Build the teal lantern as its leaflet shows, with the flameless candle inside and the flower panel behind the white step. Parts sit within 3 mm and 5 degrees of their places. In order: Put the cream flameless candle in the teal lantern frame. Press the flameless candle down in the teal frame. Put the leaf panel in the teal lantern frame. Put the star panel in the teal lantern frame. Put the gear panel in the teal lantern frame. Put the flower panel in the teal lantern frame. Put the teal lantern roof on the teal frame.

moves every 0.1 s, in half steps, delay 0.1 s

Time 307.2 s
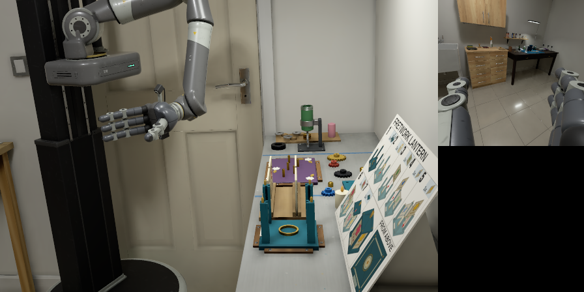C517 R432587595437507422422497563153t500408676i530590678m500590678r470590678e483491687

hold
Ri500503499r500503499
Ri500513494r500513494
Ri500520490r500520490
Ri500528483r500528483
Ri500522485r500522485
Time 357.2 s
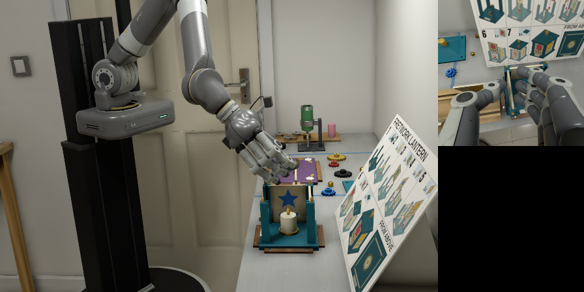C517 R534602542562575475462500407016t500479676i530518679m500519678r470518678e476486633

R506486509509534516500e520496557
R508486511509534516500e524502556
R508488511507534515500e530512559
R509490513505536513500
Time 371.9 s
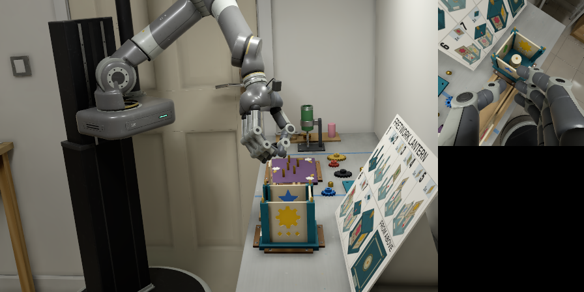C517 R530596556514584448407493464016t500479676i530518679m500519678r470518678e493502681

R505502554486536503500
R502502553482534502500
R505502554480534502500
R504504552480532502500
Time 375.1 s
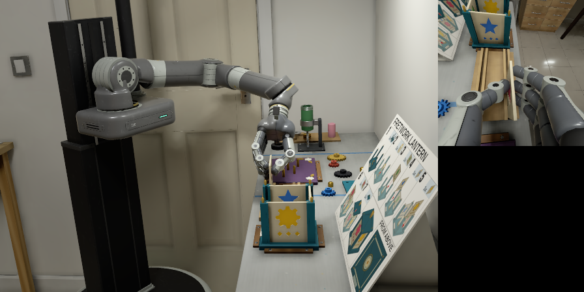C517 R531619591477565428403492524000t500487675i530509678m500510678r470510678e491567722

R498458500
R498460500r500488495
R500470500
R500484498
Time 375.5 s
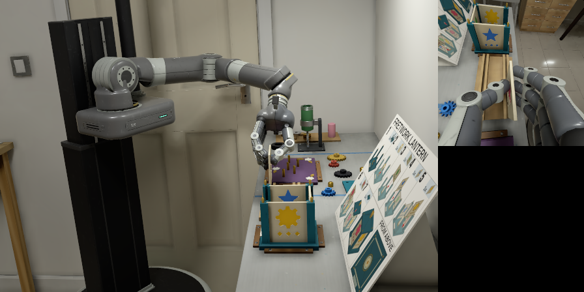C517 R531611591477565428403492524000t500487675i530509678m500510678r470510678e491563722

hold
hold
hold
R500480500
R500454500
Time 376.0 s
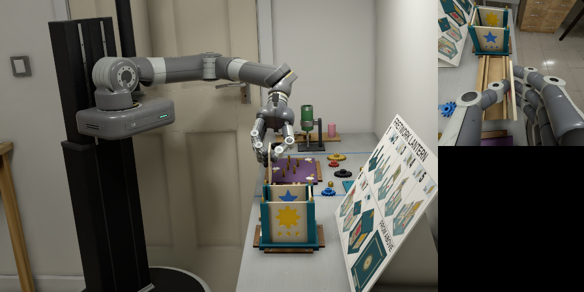C517 R531610591477565428403492524000t500487675i530509678m500510678r470510678e491561722

R500430500
R499416496502500500500
R496416470510500498500
R490428439517502495500
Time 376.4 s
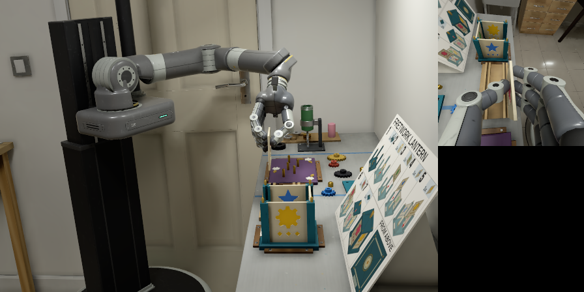C517 R531596591477565428403492524000t500487675i530509678m500510678r470510678e491553722

R484452411517502493500
R484474399513500495500
R486490397505500497500
R486496397496500499500
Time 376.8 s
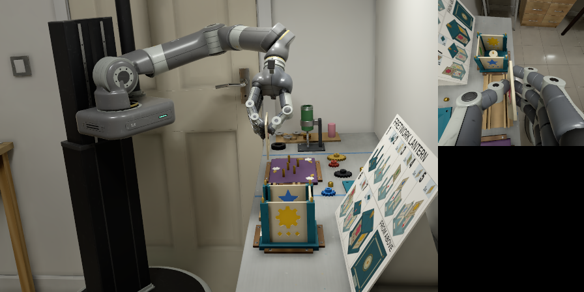C517 R528585570479575437403493524000t500487675i530509678m500510678r470510678e501534701

R484500399488500500500e531526439
R484502399480500504500
R487506405475500507500
R489508414475500505500
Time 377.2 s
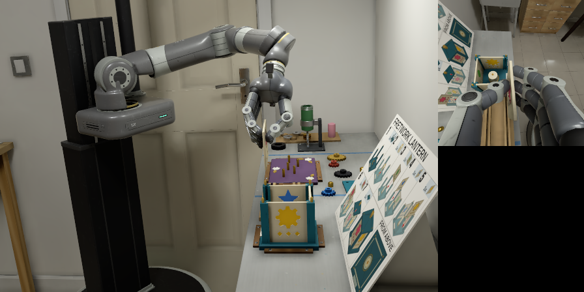C517 R524584550477570432403493525000t500487675i530509678m500510678r470510678e506539690

R490512431482498504500
R493516444492498502500
R495520462
R496522478
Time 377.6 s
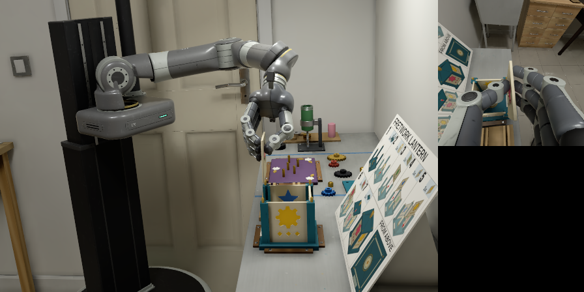C517 R522587533475560424404493526000t500487675i530509678m500510678r470510678e510548679

R498514492
hold
hold
hold
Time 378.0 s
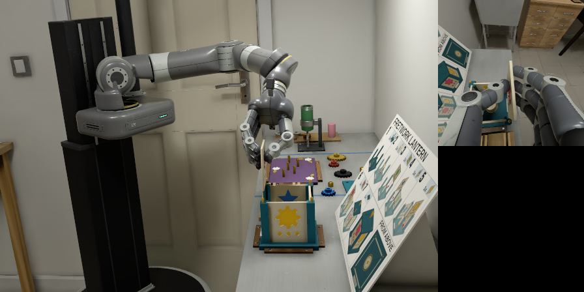C517 R521590531475560424404493526000t500487675i530509678m500510678r470510678e510549678

R502508500498500498500
R502516500
R500518500
R500514500
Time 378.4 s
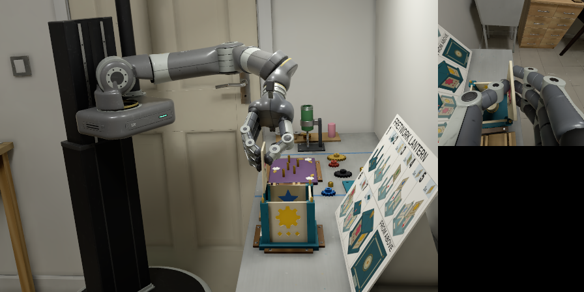C517 R522592531476559423404494526000t500487675i530509678m500510678r470510678e510551679

R500512500
R500510500
R500508502
R500506502
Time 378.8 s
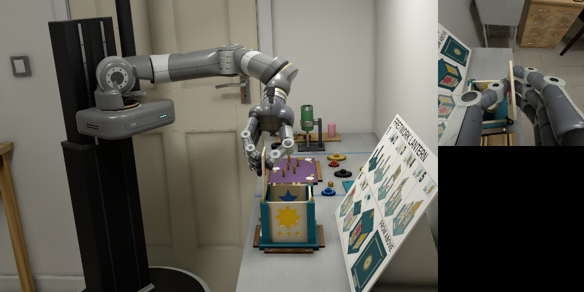C517 R522594531476559423404494526000t500487675i530509678m500510678r470510678e510553679

R500506498504500499500
R499508494510500498500
R498510492510500498500
R499510494508500498500
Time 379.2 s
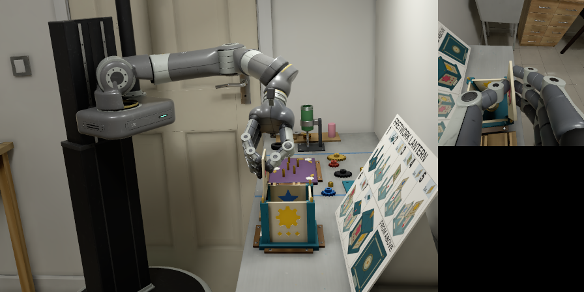C517 R522596530476562425404494526000t500487675i530509678m500510678r470510678e511551677

R500506498
hold
R500500500
hold
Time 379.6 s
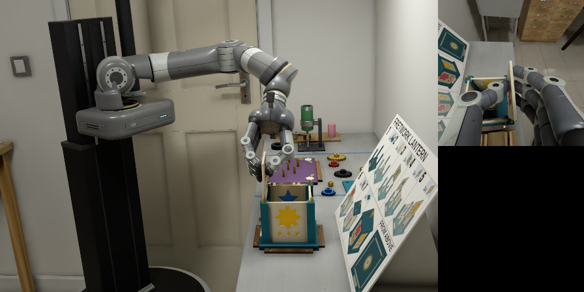C517 R522598530476565428404494526000t500487675i530509678m500510678r470510678e511549675

R500502500
R500514498
R500530498
R500548500
R500558500
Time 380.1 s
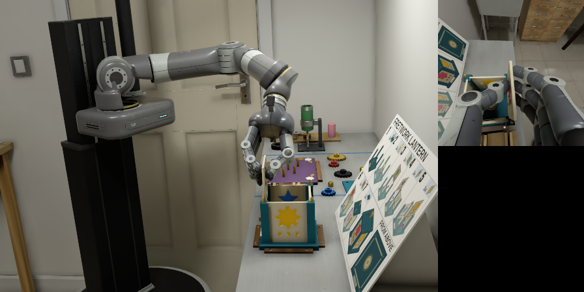C517 R522601530476565428404494526000t500487675i530509678m500510678r470510678e511551675

R500562500
R500560500
R500548500
R498536500
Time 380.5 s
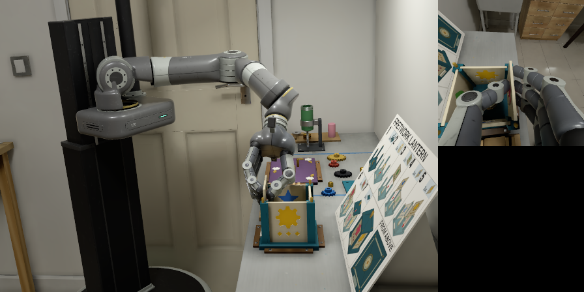C517 R522614530476565428404494526000t500487675i530509678m500510678r470510678e511559674

R498524500
R500514500t500516492i500491496m500491496r500491496
R500506500t500506498i500497499m500497499r500497499
R500502500500500502500t500499500i500501500m500501500r500501500
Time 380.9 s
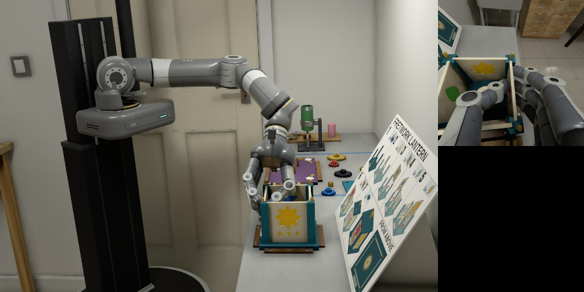C517 R522620530476565427404494526000t500487675i530509678m500510678r470510678e511562674

Rt500498500i500502500m500502500r500502500
Rt500497500i500503500m500503500r500503500
R498502500t500496500i500504500m500504500r500504500
Rt500493500i500507500m500507500r500506500
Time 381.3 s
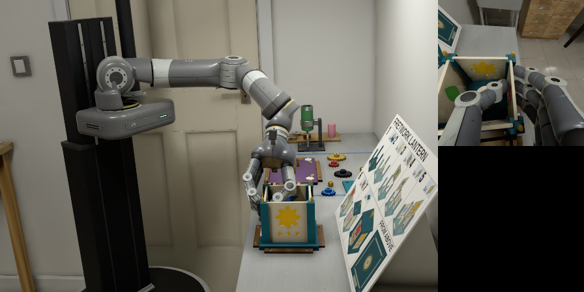C517 R522620530476564428404493526004t500485676i530511678m500512678r470513678e511563674

Rt500496500
hold
Rm500501500
R500496500
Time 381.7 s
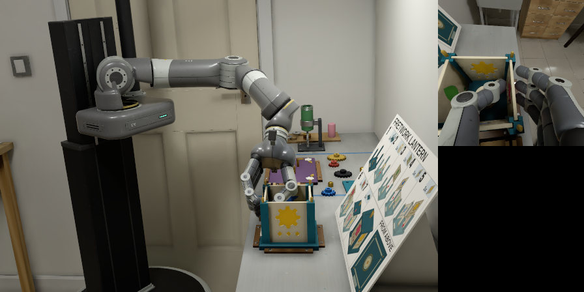C517 R521621530476564428404493526016t500480676i530518678m500518678r470518678e511563674

R500478500
R500456500
R500438500
R500432500
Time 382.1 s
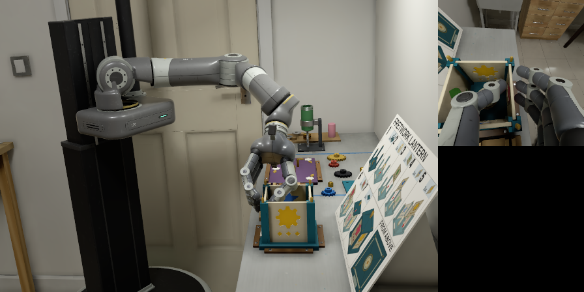C517 R521616530476565428404493526016t500480676i530518678m500519678r470518678e511560674

R500440500
R500452498500500500500
R500474498
hold
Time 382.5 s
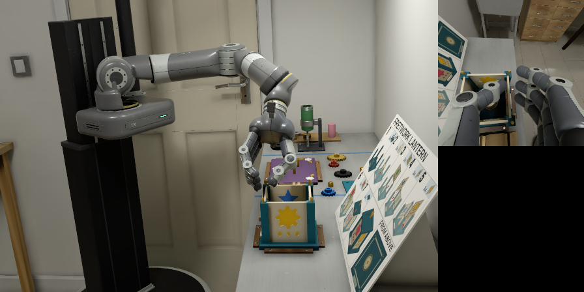C517 R522603530476565428404493526016t500480676i530518678m500518678r470518678e511551675

R500500500
hold
Rt500499500i500501500m500501500r500501500
Rt500489504i500516504m500510503r500515504
Rt500467508i500552505m500533507r500548506
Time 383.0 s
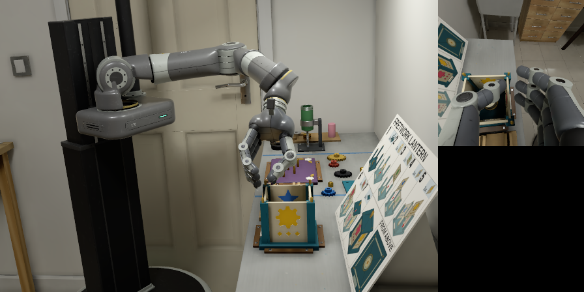C517 R521602530476565428404493526020t500478677i530522679m500521679r470521679e511551675

Rt500443504i500583492m500556503r500580494
Rt500439497i500583478m500559497r500585477
Rt500455493i500549481m500542493r500559475
Rt500476493i500520488
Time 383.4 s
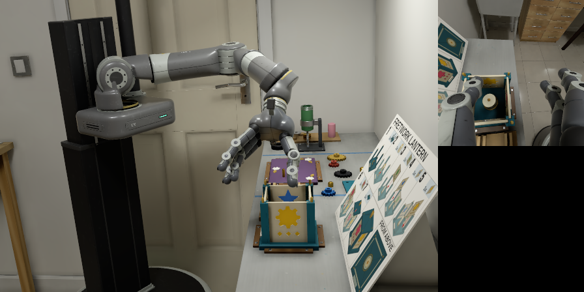C517 R521602530476565428404493526142t500418680i530611668m500583681r470612667e511551675

Rt500489495i500514489r500513490
Rt500495498
R500500502t500501499m500497500
R500496518502494502500t500511500m500488500r500501499
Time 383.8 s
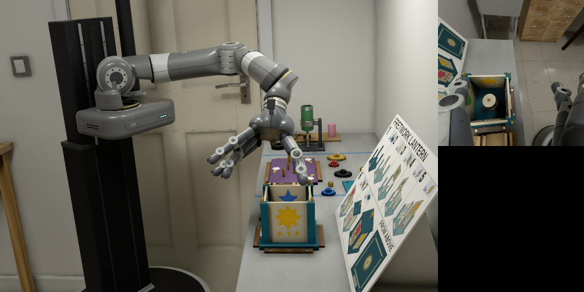C517 R521602530476565428404493526153t500408676i530623658m500590678r470624658e511551675

R501492535507488503500
R500488541511482506500t500510499m500490499
R500490539514476507500t500508499m500490499e487436525
R501492536516470507500t500507499m500489499e482426522
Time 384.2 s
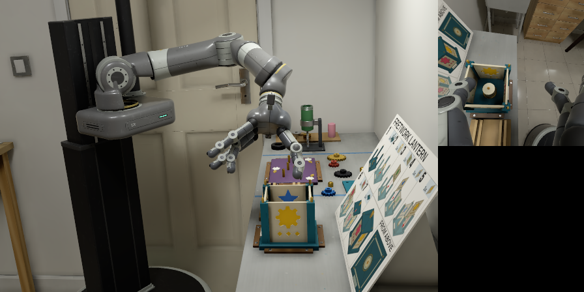C517 R522600537482568429402488514132t500421676i530625657m500576678r470625657e509544680

R504492538516468509500t500506500m500488500e478416513
R505490538516468509500t500507500m500488500
R505492538516468507500t500507500m500487500
R506494540516468507500t500508500m500488500
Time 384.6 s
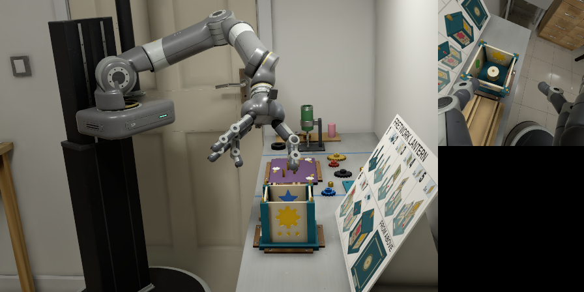C517 R523598546494576435402482487110t500428676i530625657m500561678r470625657e504526684

R510494539516468507500t500508499m500488500
R514494540515468505500t500509499m500488500
R514496540515468505500t500509500m500488500
R516498542513466505500t500510500m500488500
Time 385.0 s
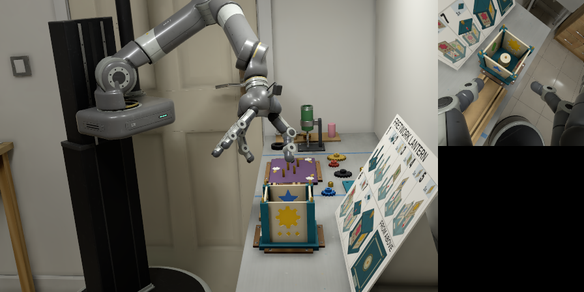C517 R526597555506582444410480461086t500437676i530625657m500547678r470625657e496507682

R520498539513466504500t500510500m500488500
R524500540513466504500t500510500m500490500
R526500540513466502500t500512500m500495500
R530502539512466500500t500512500m500497500
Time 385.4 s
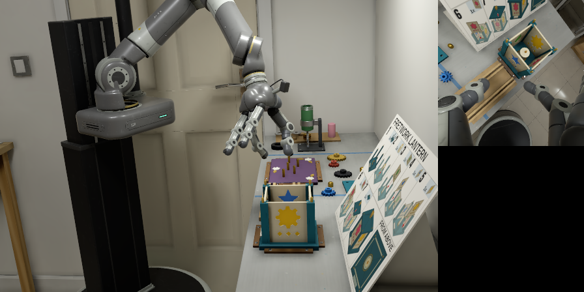C517 R531598564517587455425482437062t500448676i530625657m500534678r470625657e487493677

R534506538512464500500t500512500
R540508535510464498500t500512500
R544510534509464496500t500502500i500499501m500495499r500499500
R547512533509466494500t500508498i500495504m500484496r500497503
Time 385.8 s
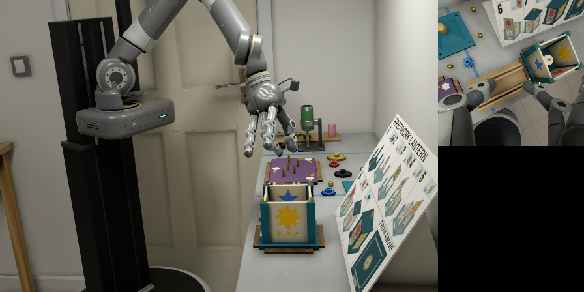C517 R540599573528590467445487417047t500461676i530625657m500532678r470625657e480484669

R551514531509466492500t500501500i500499500m500499500r500501499
R553516528508464490500t500509498i500498502m500493498r500498502
R556516527507464486500t500502501i500503497m500509502r500501499e495500444
R558518527507468482500r500503497
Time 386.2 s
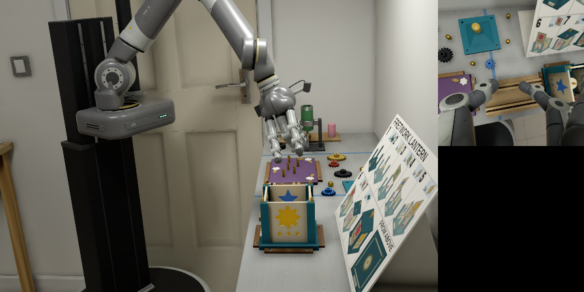C517 R552602580540590482469495405035t500466675i530623658m500524676r470621660e477481658

R560522527504468481500
R560522525504470477500i500505496
R560524525503472475500i500505496
R562524524502476471500
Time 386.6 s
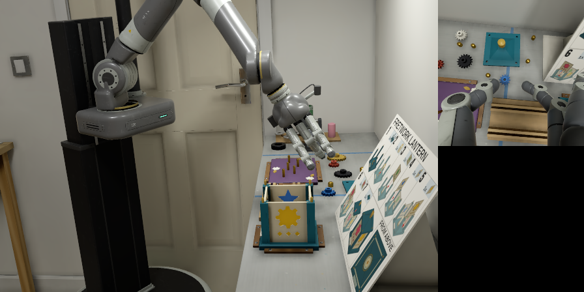C517 R566607586556583496492500400042t500466676i530621660m500531678r470622659e477484645

R562526522502478469500e518534447
R560524516502480467500
R560524513501482465500
R560528504500488467500
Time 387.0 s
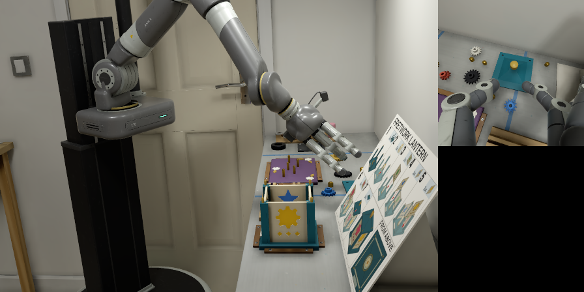C517 R580612591573568507510500400042t500466676i530625657m500531678r470622659e481491634

R562530496500492471500
R562528494500494482500
R555526491500498492500
R544520493
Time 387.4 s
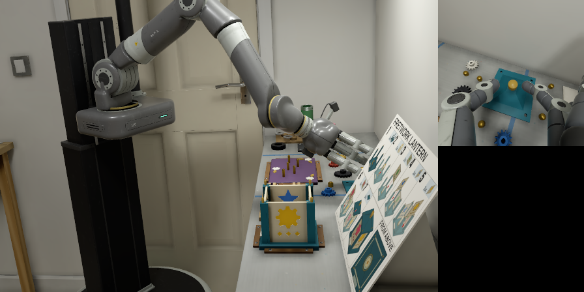C517 R594617591582555512517497401042t500466676i530625657m500531678r470622659e488503626

R530514496502502498500
R516508497
hold
hold
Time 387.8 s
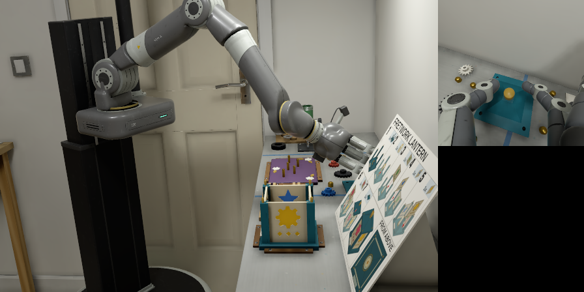C517 R600619590583554512516498401042t500466676i530625657m500531678r470622659e491509625

hold
R500514502
R498528502
R498538502
R500540500t500504500m500497500r500502498
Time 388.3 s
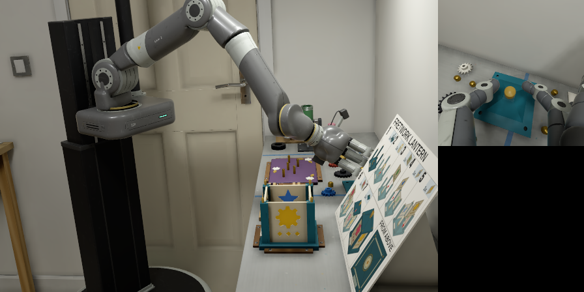C517 R600623590583554512516498401042t500466676i530625657m500531678r470622659e493513624

R500536500t500505500m500496500
R500526500t500505500m500496500
R500512500t500505500m500496500r500503497
R498504500t500505500m500496500
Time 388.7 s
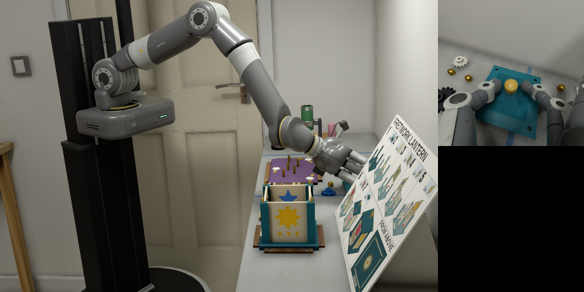C517 R600630590583554512516498401035t500470676i530625657m500528678r470621660e494516623

Rt500505500m500496500
Rt500505500m500496500
Rt500505500m500496500
R500500500t500505500m500496500
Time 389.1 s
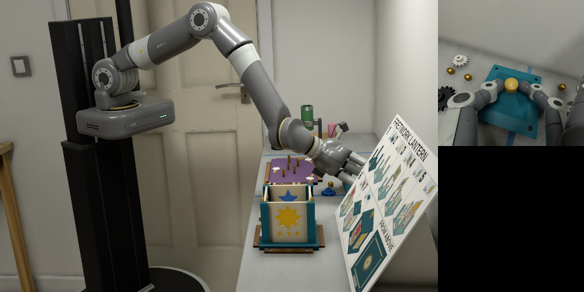C517 R600631590583554512516498401025t500475676i530625657m500524678r470621661e494517623

Rt500501500m500499500
Rt500508497i500498502m500487496r500502498
R500492500t500517493i500494505m500475489r500498501
R500482500t500522490i500492507m500467484r500495504
R500464500i500492506r500494505
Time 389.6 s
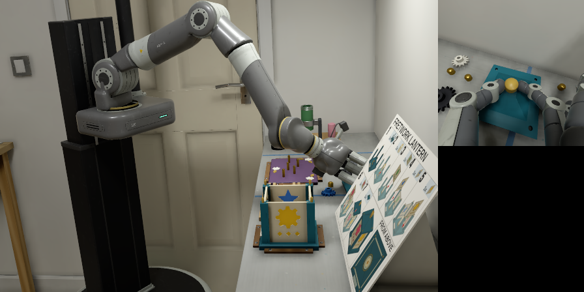C517 R600629590583554512516498401020t500478675i530620661m500521677r470615665e494516623

R500452500t500522490i500492506m500467484r500495503
R500454500t500522491i500492506r500496502
R500466500i500492505r500497502
R500482500i500492505r500492505
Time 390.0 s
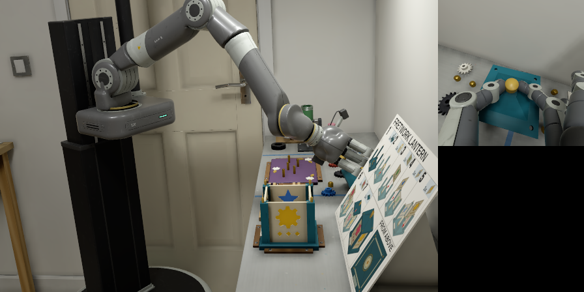C517 R599621590583554512516498401019t500479675i530612667m500521677r470609669e492510625

hold
Ri500493504r500495503
Ri500493504r500497501
R500496500
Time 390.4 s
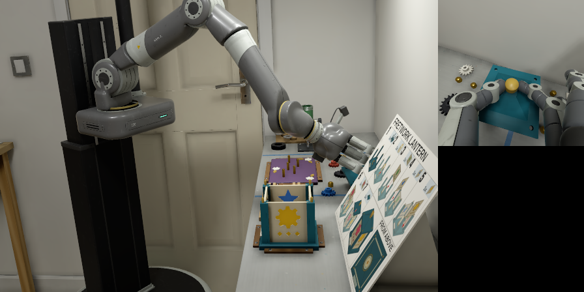C517 R600619590583554512516498401019t500479675i530602673m500521677r470602673e491509625

R500478500t500521491i500496502r500497501
R500456500r500495502
R498432500
R498414500500502500500i500498501r500495502
